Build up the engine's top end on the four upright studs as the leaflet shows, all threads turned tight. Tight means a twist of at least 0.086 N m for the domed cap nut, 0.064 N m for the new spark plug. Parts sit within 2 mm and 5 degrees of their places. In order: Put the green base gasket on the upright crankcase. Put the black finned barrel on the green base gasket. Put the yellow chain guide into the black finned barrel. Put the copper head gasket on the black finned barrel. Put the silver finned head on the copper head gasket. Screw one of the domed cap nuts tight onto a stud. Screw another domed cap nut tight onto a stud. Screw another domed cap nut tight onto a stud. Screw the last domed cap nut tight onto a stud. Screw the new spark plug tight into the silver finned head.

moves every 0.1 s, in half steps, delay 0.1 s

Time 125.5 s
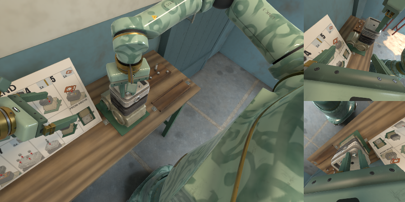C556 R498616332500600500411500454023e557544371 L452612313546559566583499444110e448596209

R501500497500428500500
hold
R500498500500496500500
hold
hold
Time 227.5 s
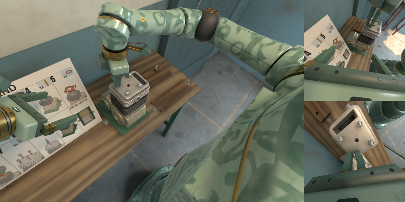C556 R489615342500600500535500406012e555571371 L452612313546559566583499444110e448595209

R502498499500382500500
R500498500500380500500
R500500500500380500500
R500498500500380500500e501480502
R502498499498382501500
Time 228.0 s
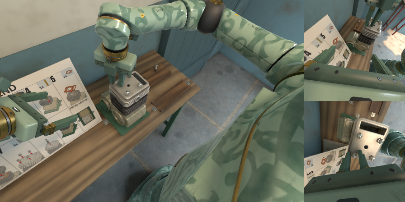C556 R489615342500600500598500479023e555563372 L452612312546559566583499444110e448595209

R502498499498380501500
R500498500501380502500
R500500500501380502500
R502500499500380500500
R502498499500382500500
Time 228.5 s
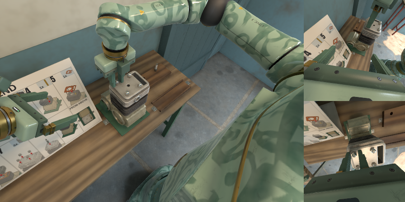C556 R489615342500600500564500577023e555557372 L452612312546559566583499444110e448595209

R500498500498382501500
R500498500498380501500
R502498499501380502500
R502498499501380502500
R500498500500380500500
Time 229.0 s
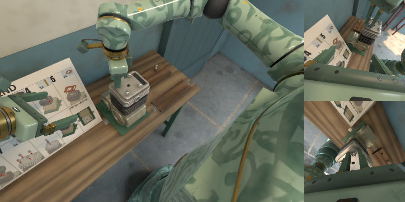C556 R489615342500600499462500592023e555551371 L452612313546559566583499444110e448595209

R500500500500380500500e499494498
R500500500498380501500
R503500501500380500500
R503498501501382502500
R501498497500382500500
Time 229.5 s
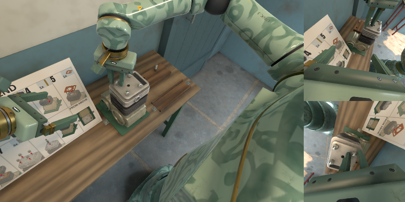C556 R489615342500600499400500508023e555548370 L452612313546559566583499444110e448595209

R500498500500380500500
R500498500500388500500
R502500499500428500500
hold
hold
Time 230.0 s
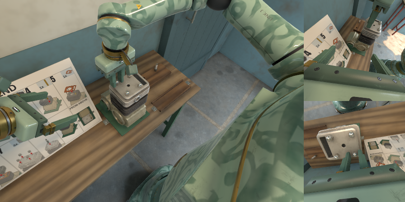C556 R489615342500600499435499424023e554545369 L452612313546559566583499444110e448595209

hold
R502498499500548500484
R502498499500596500500
R500498500500620500500
R501500502500622500500
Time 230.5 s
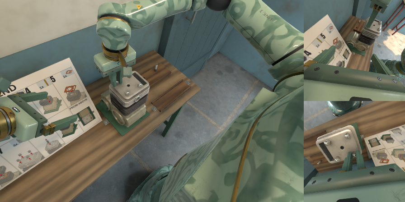C556 R488615341500600499415500447013e554546370 L452612312546559566583499444110e448595209

R501500502500620500500
R503500501500620500500
R504500502499622498500e504522507
R504500502499620498500
R504500502500620500500
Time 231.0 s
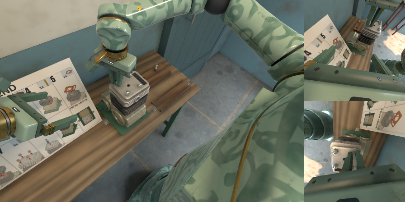C556 R488615341500600499414500551012e555549371 L452612312546559566583499444110e448595209

R504500502500620500500
R504500502499620498500
R503500501499620498500
R503500501501620497500
R503500501501620497500
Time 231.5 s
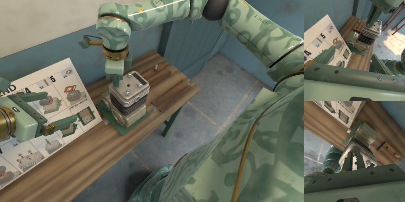C556 R488615342499600499506501600012e555554371 L452612312546559566583499444110e448595209

R504500500499620498500
R504500500500620500500e502530503
R504500500500620500500
R503500501499620498500
R503500501499620498500
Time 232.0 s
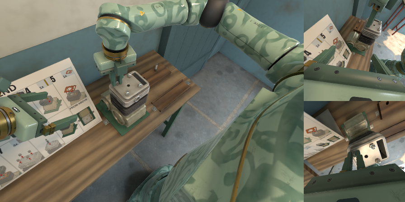C556 R488615342499600500591501541012e555560372 L452612313546559566583499444110e448596209

R502500499500620500500
R502500499500618500500
R502500499500618500500
R502500499500620500500
R502500499499612498500
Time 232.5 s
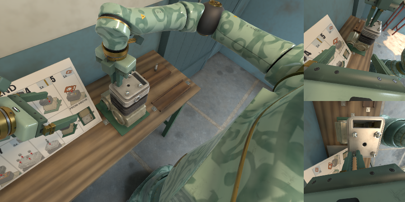C556 R489615342500600500578500438012e555566371 L452612313546559566583499444110e448595209

R502500499500572500500
R502500499500528500500
hold
hold
R502500499498450501511
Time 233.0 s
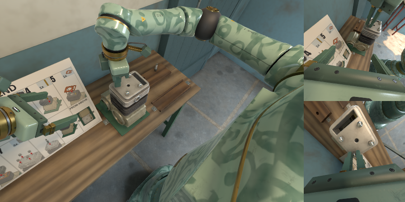C556 R489615342500600500535500406012e555570371 L452612313546559566583499444110e448595209

R502500499500402500500
R503500501500382500500e502478503
R500498500500382500500
R500498500500380500500
R500498500500380500500
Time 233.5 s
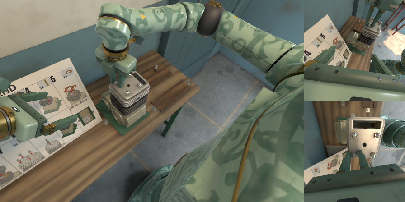C556 R489615342500600499591500458023e555565372 L452612312546559566583499444110e448595209

R500498500500380500500
R502498499498382501500
R502498499498380501500
R500498500501380502500
R500500500501380502500
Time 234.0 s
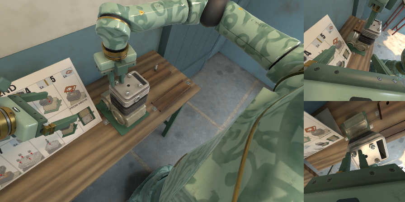C556 R489615342500600499579501561023e555558372 L452612313546559566583499444110e448595209

R502500499500380500500
R503498501500380500500e503488501
R500498500498380501500
R500498500498382501500
R500498500501380502500
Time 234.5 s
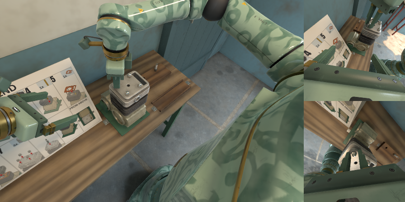C556 R489615342500600499482501598023e555553371 L452612313546559566583499444110e448595209

R502500499501380502500
R502498499500380500500
R502498499500380500500
R500498500500380500500
R502500499500382500500
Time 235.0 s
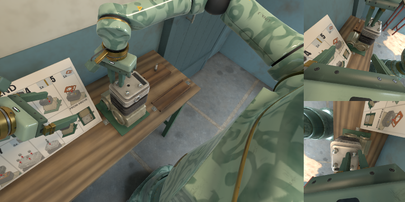C556 R489615342500600500404500530023e555548370 L452612313546559566583499444110e448595209

R502500499500380500500
R500498500498380501500
R500498500500388500500
R500498500501430502500
hold
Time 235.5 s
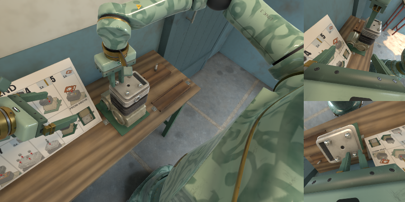C556 R489615342500600499428499431023e554545369 L452612313546559566583499444110e448595209

R503500501500496500500
hold
hold
R501498497500544500484
R501498497500588500500
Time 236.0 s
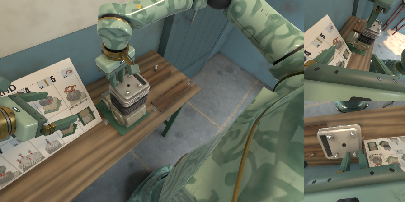C556 R489615342500600500437499422023e554544369 L452612313546559566583499444110e448595209

R503500501499608498500e500516504
R503500501499610498500
R503500501500610500500
R503500501500608500500
R503500501500610500500
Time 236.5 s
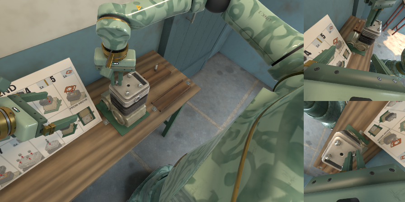C556 R488615342500600499400500501012e554547370 L452612312546559566583499444110e448595209

R503500501499608498500
R503500501499610498500
R503500501500610500500
R503500501502608499500e502518503
R503500501499604498500
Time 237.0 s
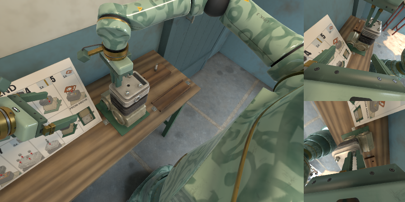C556 R488615342499600499447500585012e555550371 L452612312546559566583499444110e448595209

R503498501499590498500
R503498501500574500500
R503498501500564500500
R503498501500562500500
R503498501499562498500
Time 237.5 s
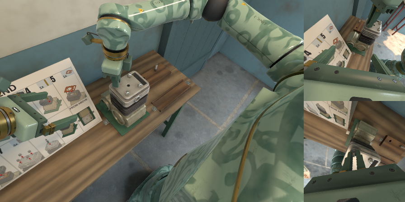C556 R488615342499600499521501598012e555554371 L452612312546559566583499444110e448595209

R503498501499562498500
R503498501502562499500
R503498501502562499500
R503498501500560500500
R503498501500562500500
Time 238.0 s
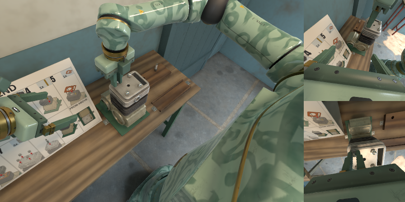C556 R488615342500600500570501572012e555557372 L452612312546559566583499444110e448595209

R503498501500562500500e501518502
R503498501500562500500
R503498501499562498500
R503498501499560498500
R502498499501484502500
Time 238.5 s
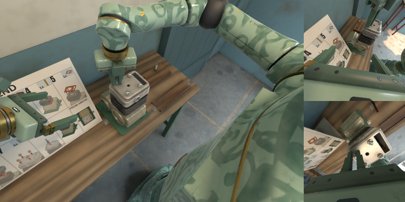C556 R488615342500600499597501524013e555561372 L452612312546559566583499444110e448595209

hold
R502498499500480500500
hold
hold
R502498499500500500510
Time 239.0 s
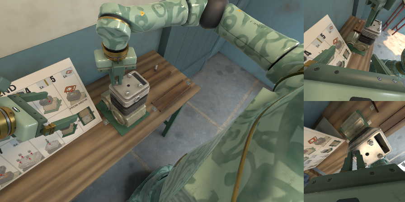C556 R488615342499600499596501530012e555560372 L452612313546559566583499444110e448595209

R502498499500500500503
R502498499500498500505
hold
R502500499500500500500
hold
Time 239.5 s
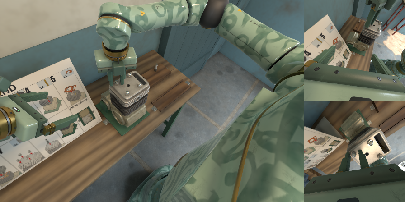C556 R489615342499600499595501530025e555560372 L452612313546559566583499444110e448595209

R503496501
R503484505500496500500
R508470514500488500506
R521462532500472500500
R534462552500456500503
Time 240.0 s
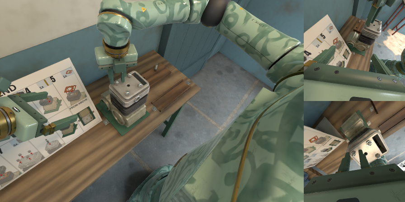C556 R489612343499600499594501533031e556558373 L452612313546559566583499444110e448595209

R547474575500438500500
R555492588500428500500
R560512597502424499500
R558528598502424499500
R556540594500426500500
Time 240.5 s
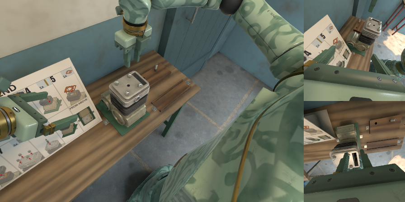C556 R501608363499600499562501578034e572552381 L452612313546559566583499444110e448595209

R555550593500428500500
R555558588500430500500
R553564585502434499500
R549570582502434499500
R547574579502434499500
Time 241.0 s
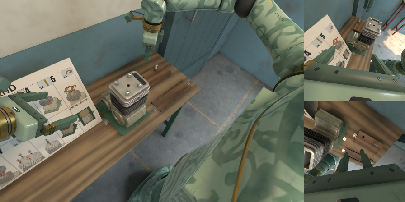C556 R516622387500600499503501600034e587556386 L452612313546559566583499444110e448595209

R545578576500436500500
R543580572501436502500
R541582569501436502500
R538576559501442502500
R530562547502452499500
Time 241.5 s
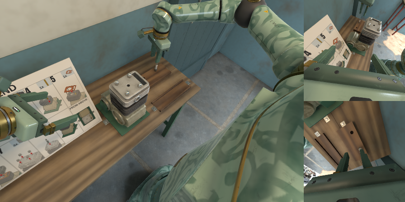C556 R527643407500600499447501585034e593565387 L452612313546559566583499444110e448595209

R519542533502466499500
R509522518501482502500
R503508505501492502500
hold
hold
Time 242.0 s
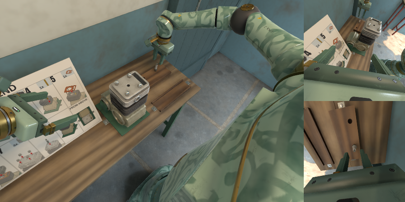C556 R532653415499600500427500568034e593570386 L452612313546559566583499444110e448595209

hold
hold
hold
R500510500500506500500
R500522500500512500500
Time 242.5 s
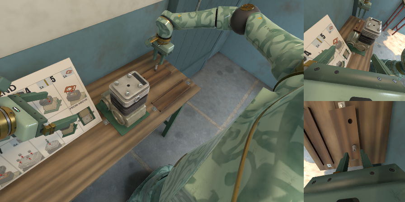C556 R532653415500600500426500568034e593570387 L452612313546559566583499444110e448595209

R499542498500514500500
R501556497500514500500
R502558499500510500500
R500550500
R500534500
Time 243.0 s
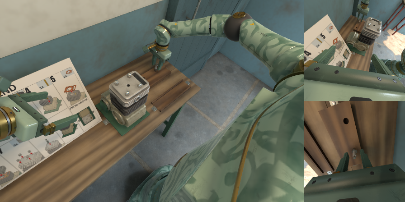C556 R531664415500600499434500575034e589577385 L452612313546559566583499444110e448595209

R500518500
R502506499
hold
hold
hold
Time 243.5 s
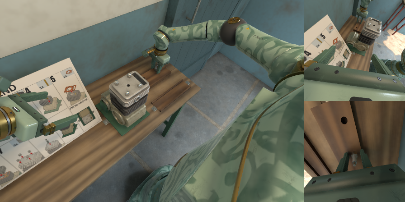C556 R531670414500600499434500575034e587580384 L452612313546559566583499444110e448595209

R501498502500500500474
hold
R500500500
hold
hold
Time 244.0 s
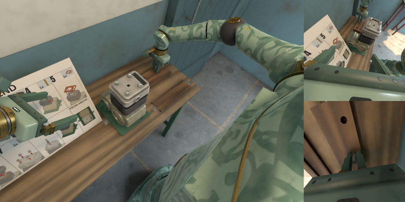C556 R531670415500600499434500575015e587580384 L452612313546559566583499444110e448595209

hold
R501494497
R501486497
R500470500
R499452498500496500500
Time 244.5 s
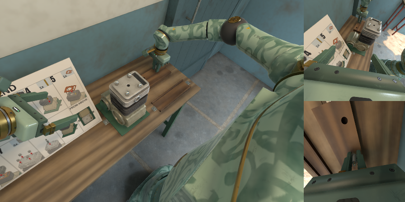C556 R531668414500600500434500575015e588580384 L452612313546559566583499444110e448595209

R497428490500482500500
R493410481500470500500
R486396469500454500500
R479392457499442498500
R473392444499434498500
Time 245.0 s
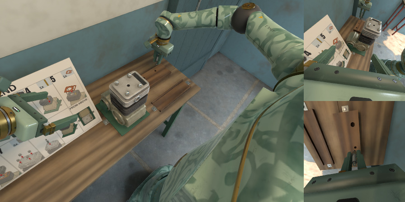C556 R530649411499600501420499560015e593567387 L452612313546559566583499444110e448595209

R469398432497432499500
R465406423497432499500
R464414417499434498500
R460424410499436498500
R457432405499436498500
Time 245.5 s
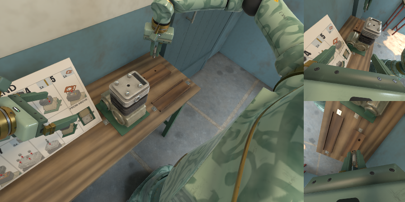C556 R522623393500600500400500504015e592552387 L452612313546559566583499444110e448595209

R454438399500434500500
R452446396498432501500
R452460393497432499500
R451470392499430498500
R452484393500430500500
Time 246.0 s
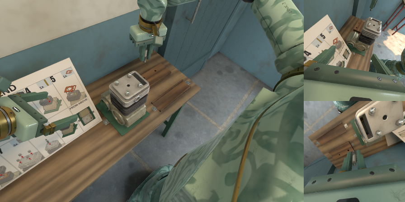C556 R510609367500600500416500446015e580542382 L452612313546559566583499444110e448595209

R456496398498432501500
R464504417498444501500
R473508439498458501500
R486506464498474501500
R494504485
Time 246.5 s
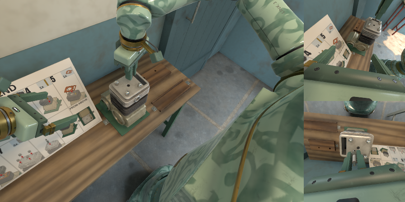C556 R499608343501600500456501410015e563540374 L452612312546559566583499444110e448595209

R501500497500498500500
hold
R500498500
hold
hold
